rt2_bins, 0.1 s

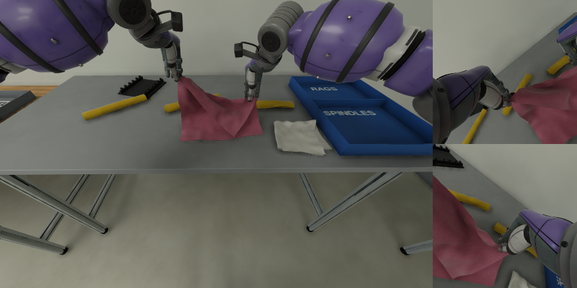R 670 -111 976, -2 0 -100, 100 3 -2, 0, tips 14 35 126, 22 48 125, 4 48 126, -13 47 122. L 651 116 1053, 16 -2 -99, -98 11 -16, 0, tips 16 -38 125, 22 -51 126, 4 -51 126, -13 -47 122. Base. Head 0 46. Camera 188 0 1237, 70 0 -72, 0 -100 0

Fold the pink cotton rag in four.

0 131 128 132 128 127 128 254 128 128 128 128 128 128 128 128 128 128 128 128 133 127 135 127 126 128 255 128 128 128 128 128 128 128 128 128 128 128 128 128 128 128 128 128
